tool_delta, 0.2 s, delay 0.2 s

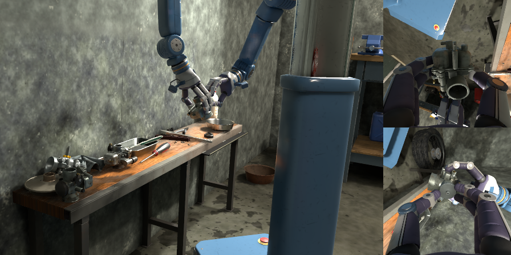R 80 211 1361, -55 41 -73, -20 -91 -35, 26, tips 0 -21 145, 12 22 147, -12 21 147. L 46 241 1300, 48 87 10, -60 24 76, 52, tips 0 43 145, 12 -28 147, -12 -24 146. Camera 460, 1 23 97, 100 -5 0

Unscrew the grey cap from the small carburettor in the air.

R500501492500500484497t500502500i500499500m500499499 L498501499500500501485t500470493i500525492m500520493
